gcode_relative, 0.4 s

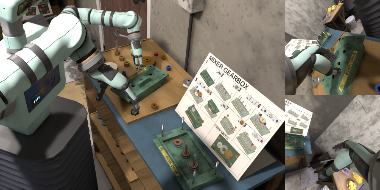R 432 -135 1312, 0 0 -100, 100 0 0, 81, tips 13 -10 103, 18 89 104, 3 90 105. L 222 477 962, 1 0 -100, -66 75 -1, 30, tips 12 -18 105, 20 -61 106, 5 -61 105. Base. Camera 711 -659 1848, -28 70 -65, 93 37 0

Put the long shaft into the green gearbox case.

T2 G91 G1 X-69.8 Y68.9 Z1.8 A0.1 B0.0 C6.2 S30.2
